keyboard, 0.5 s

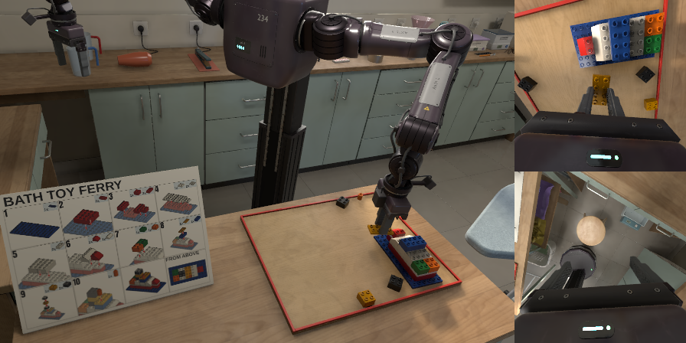R -510 417 1069, 0 100 0, -80 0 61, 110. L 394 669 736, 0 100 1, 6 1 -100, 25. Base. Camera 779, 5 57 82, 100 -8 0

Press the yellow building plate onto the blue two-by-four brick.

R> d1 L> d84 f2 s18 q12 x6
